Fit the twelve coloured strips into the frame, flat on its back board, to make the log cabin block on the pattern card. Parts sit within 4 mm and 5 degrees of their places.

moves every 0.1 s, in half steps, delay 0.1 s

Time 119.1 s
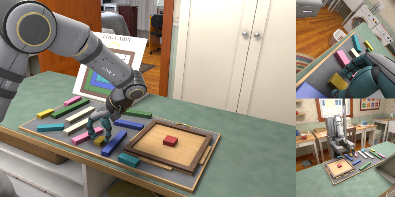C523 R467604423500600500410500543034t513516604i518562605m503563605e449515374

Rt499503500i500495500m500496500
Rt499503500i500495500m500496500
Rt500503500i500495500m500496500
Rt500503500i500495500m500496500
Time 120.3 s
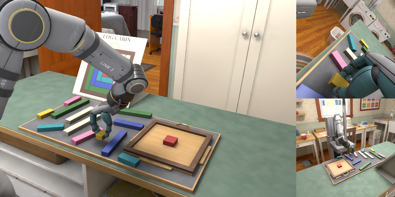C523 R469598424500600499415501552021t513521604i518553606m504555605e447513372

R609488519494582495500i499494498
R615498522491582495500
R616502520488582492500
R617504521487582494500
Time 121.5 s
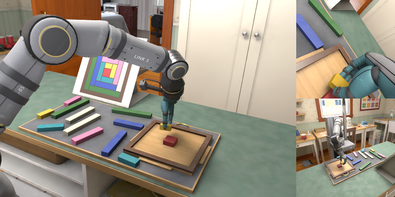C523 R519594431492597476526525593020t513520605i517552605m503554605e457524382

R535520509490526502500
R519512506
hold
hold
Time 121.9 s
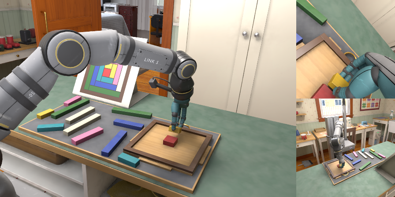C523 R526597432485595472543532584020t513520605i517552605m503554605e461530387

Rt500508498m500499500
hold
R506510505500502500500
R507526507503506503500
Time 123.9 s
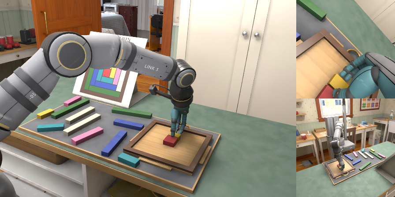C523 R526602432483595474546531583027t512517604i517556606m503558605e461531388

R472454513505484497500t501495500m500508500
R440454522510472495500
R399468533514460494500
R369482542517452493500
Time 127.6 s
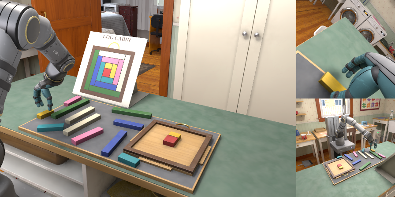C523 R409600466500600500416500555041t513513604i517566606m503566606e435518390

R494530500t500501500i500499500m500499500
R500520503t500504500i500496500m500497500
Rt500498500i500499500m500499500
R502504504t500499500i500499500
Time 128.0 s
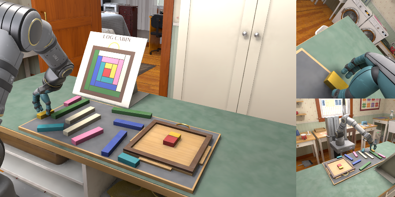C523 R408604466500600500416500554034t513517604i517563605m503563605e436519392

Ri500501500
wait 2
R502506504t500504500i500495500m500495500
R502508504
R502508504t500504500i500495500
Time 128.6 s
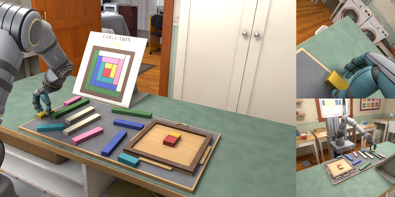C523 R408604466500600500416500554034t513516604i517563605m503563605e436519392

Rt500504500i500495500m500495500
Ri500495500m500495500
Rt500504500i500495500m500495500
Rt500504500i500494500m500495500
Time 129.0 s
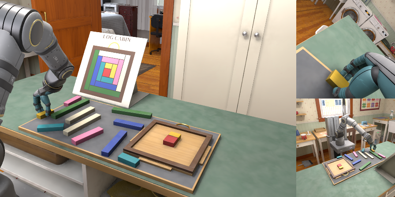C523 R408605466500600500416500554023t513521604i517556605m503556605e436519392

Rt500501500i500499500m500499500
R502502504t500505499i500497499m500499499
R502500504t501507498i500496498m500499499
R502482504t501509498i500494498m500497499
R506462502
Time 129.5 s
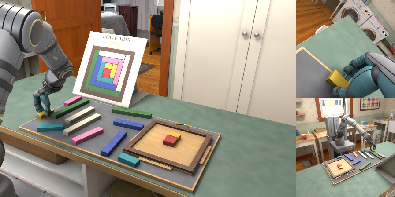C523 R408605466500600500416500554020t513521604i518554605m503554605e436519392

R527440497500506500500
R556434485500512500500t500507499
R596448473500522500500
R628470461499532499500
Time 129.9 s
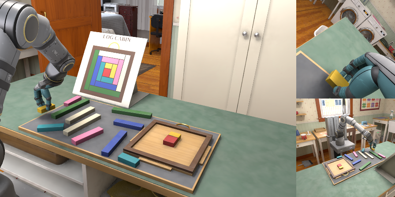C523 R411598465500600500417500556020t513522604i518554605m503554605e435516388

R647490454496542499500
R657498452494550498500
R659500451494560498500
R659500451494568495500
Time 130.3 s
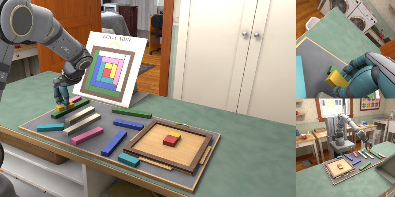C523 R432594458501600499430501572020t513521605i518553605m503554605e437512379

R656502451493576496500
R652502453491580495500
R643502456491582498500
R635502459491584498500
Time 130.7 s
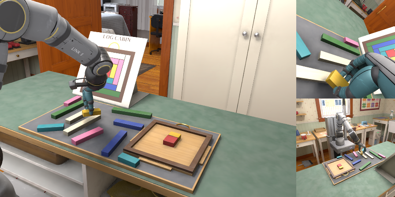C523 R457594449502600495464505593020t512521605i518553605m503554605e437510373

R627502463490586499500
R618500466490586499500
R613500469490586499500
R609500471490584499500
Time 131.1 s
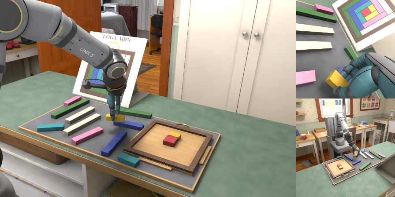C523 R478594442498599489510511599020t512521605i518553605m503554605e438510372

R604502470490584502500
R600502471492584503500
R597502472490586505500
R593502473492586506500t501508498
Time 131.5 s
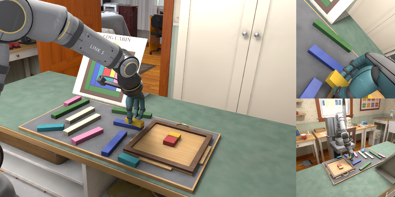C523 R494594436491599487553516583020t512521605i518553605m503554605e439511374

R592502475492586506500
R589502475495586506500
R588502474495586506500
R585502474496586507500
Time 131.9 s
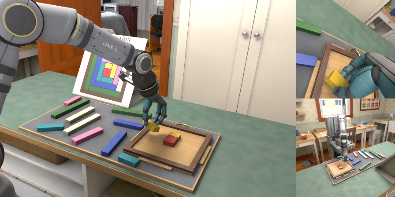C523 R508594431481598490584522549020t513521604i518553605m503554605e442514381

R584502475496586507500e512522529
R582502477498586509500
R579506477498584509500
R577508477501584508500
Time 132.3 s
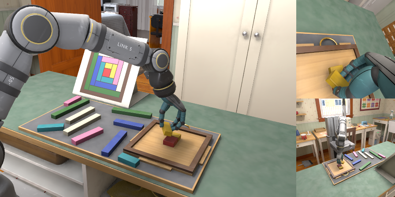C523 R520594427473596499596527505020t513521604i518553605m503554605e446521388

R565516481500574506500
R550520486502564504500
R532518494500542503500
hold
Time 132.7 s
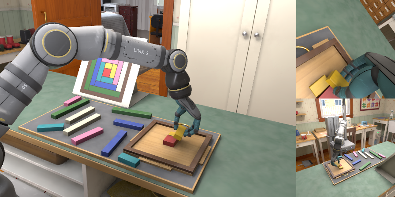C523 R530595424471595511588531465020t513521604i518553605m503554605e454530394

hold
hold
hold
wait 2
R506502502
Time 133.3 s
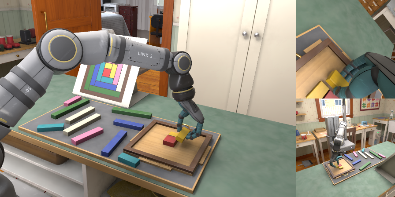C523 R532597423472595514584532457020t513521604i518553605m503554605e455532395

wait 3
R507518504499500501500
R507532504496498504500
R506536505
R501526508
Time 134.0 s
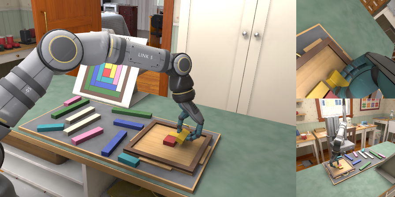C523 R532599423471595514584532457020t513521604i518553605m503554605e456533395

R501516508
R502512507
hold
hold
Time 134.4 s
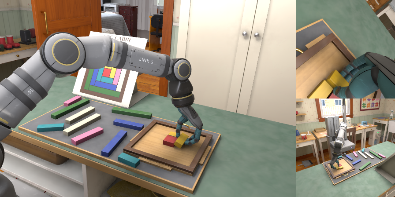C523 R531602423470595512584533457020t513521604i518553605m503554605e456534396

hold
Rt501506499i500497499
Rt500502500i500499500m500499500
R507502504t500499500i500501500m500501500
Rt500499500i500501500m500502500
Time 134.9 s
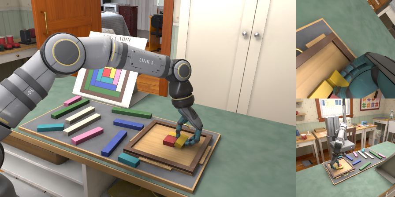C523 R531602423470594513584533457020t513521605i518554605m503554605e456535396

Rt500498500i500502500m500502500
R504498504t500497500i500503500m500503500
R504482504500496500500t500494500i500507500m500507500
R501466501498490496500t500490500i500511500m500511500
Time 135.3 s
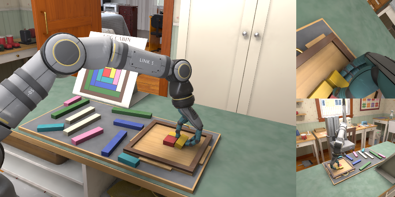C523 R532602423470594512584533457025t513519605i518556605m503556606e457535396

R483454493497470489500t500493500
R459454483495448479500t500496500
R437466471494430473500
R423480464495422472500
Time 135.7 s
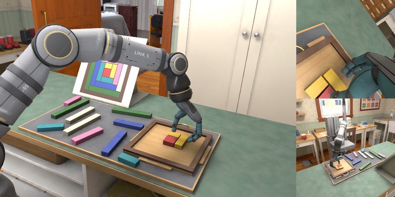C523 R529596422473596508590528468043t512511605i518566605m503567606e452528393

R417494458498418475500
R412502457501418477500
R411504456504416480500
R411506456506416484500
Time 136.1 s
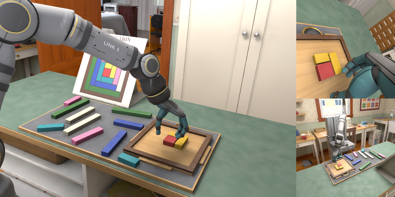C523 R517593415487599498599513510044t512511605i518567605m503567606e437513380

R414506453506416487500
R418508451505416491500
R422516452505418494500
R430526459503424497500e474500364
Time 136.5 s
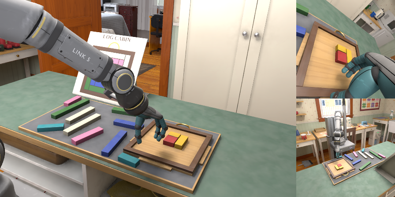C523 R502594407498600498584503554044t512511605i518567605m503567606e429506361

R447540472503434500500
R467546486503448503500
R489542498502468504500
hold
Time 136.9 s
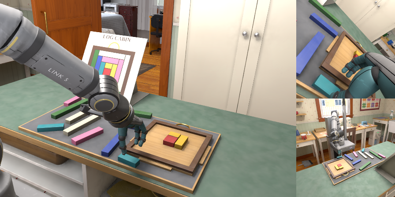C523 R492597401501600499558500581044t512511605i518567605m503567606e428506347

hold
hold
hold
R510514504
hold
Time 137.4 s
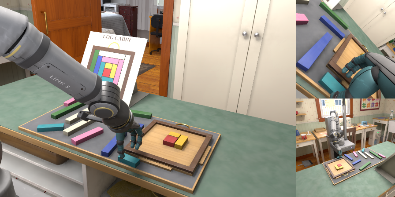C523 R490599401500600499553500585044t512511605i518567605m503567606e430506346

R510526504501498501500t500507500i500495500m500494500
R510544504e523512450
R509554502t500507500i500495500e532516448
R509554502t500505500i500494500m500494500e530516451
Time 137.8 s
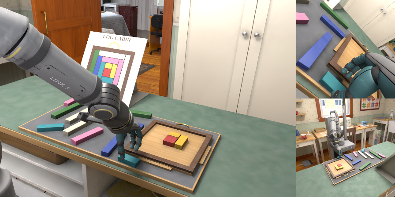C523 R490600401500600500552500585036t512515605i518564606m503563606e432507345

R509542505t500505500i500494500m500494500e518512462
Rt500505500i500494500m500494500e504508469
Rt500505500i500494500m500494500
Rt500505500i500494500m500494500
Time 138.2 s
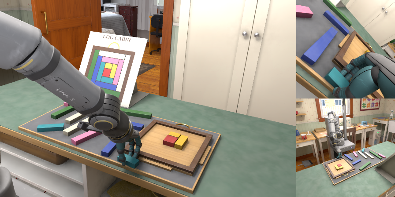C523 R490605400500600500552500586024t513521605i518557606m503557606e437508342

Rt500501499i500498499m500499499
Rt500506498i500497498m500499498
Rt501508497i500496498m500499498
Rm500498499
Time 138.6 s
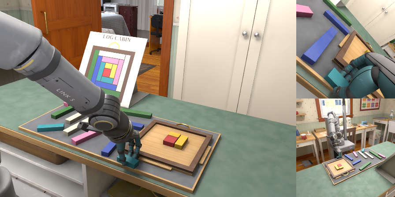C523 R490605400500600500552500585021t513521605i518555605m503555605e437508342

R510504506t501507499
R510486506
R518464497e445492481
R530446481501498501500e440496465
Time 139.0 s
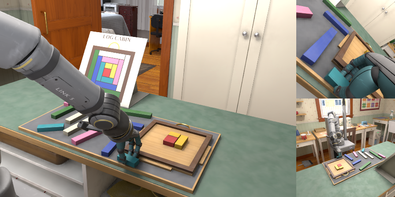C523 R490604400500600500552500586020t513522604i518555605m503555605e436508343

R551450481504496498500e463500467
R576468498510494495500e508508467
R596488521514494494500e549516466
R605500545519492490500e579530453
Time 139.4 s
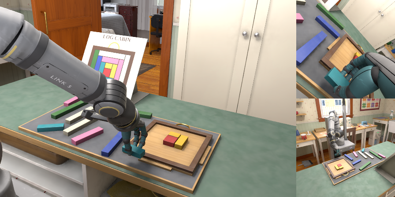C523 R496594397502600502551497586020t513523605i518555605m503555605e431507343

R607510563523494489500e597544439
R599516572528494487500e597556433
R585518573529496486500
R567520560528498487500
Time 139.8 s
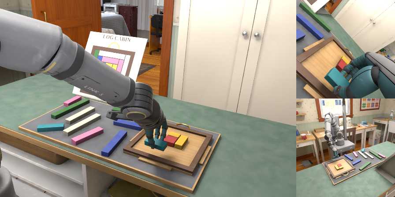C523 R511593405507599514546485587020t513523605i518555605m503555605e447512338

R549520544523498489500
R533518529516500491500
hold
hold
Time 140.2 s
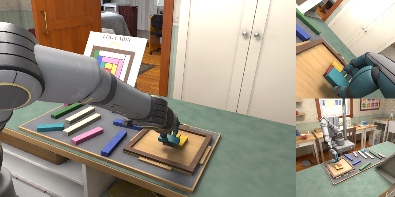C523 R519596413513596526543471585020t513523605i518555605m503555605e460522332

hold
hold
hold
R503508505501498501500
R502522504503496500500
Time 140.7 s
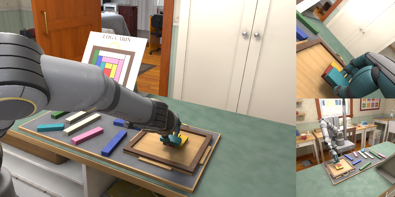C523 R520596414515595528543468584020t513523605i518555605m503555605e461524331

R502536504504492498500
R503536505
R506528508503496497500
R506518508
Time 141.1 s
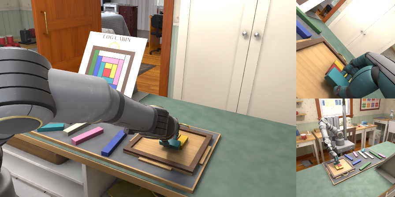C523 R520600414514594530541467585020t513523605i518555605m503555605e464528328

R505514507
hold
R503508503
hold
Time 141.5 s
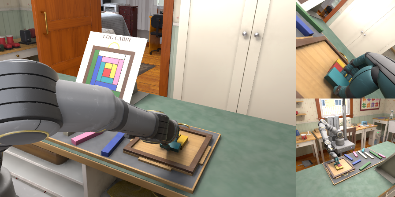C523 R520602415515594531540466585020t513522605i518555605m503555605e465531327

hold
hold
Rt500504499i500498500m500499500
R503506503t500499500i500499500m500499500
R503504503i500501500m500501500
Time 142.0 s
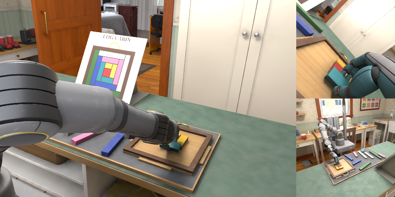C523 R520602415516594531540466585021t513522605i518555605m503555605e465531327

Rt500498500i500502500m500502500
Rt500498500i500503500m500503500
R503500503t500497500i500503500m500504500
R503484503499498501500t500492500i500508500m500509500
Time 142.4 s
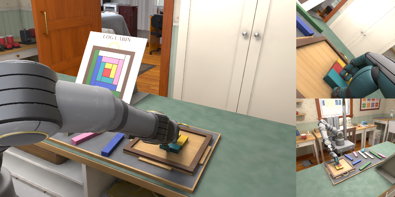C523 R520602415515594531540466585025t513520605i518558605m503558605e465531327

R498468506497496503500t500492500i500509500m500509500
R470456516492492506500
R435458528486486506500
R392472540479478508500i499501500
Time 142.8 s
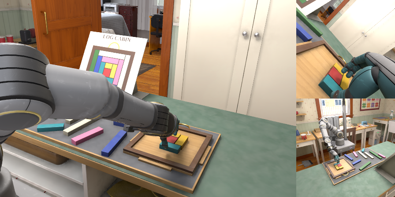C523 R518597415513595529538468587041t512512605i518566605m503567605e463526329

R365488549478474510500
R347502554475470510500
R342508558476470508500
R339514558478470507500
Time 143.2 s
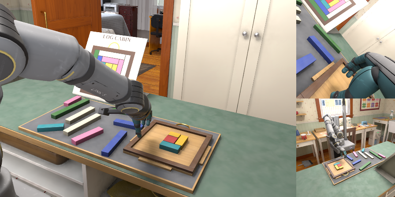C523 R496593422506598519526480594043t513512605i517567605m503567605e452515338

R338516556479470505500
R339518555479470505500e412468524
R339516555480470504500e416476516
R339516555483470504500e434484505
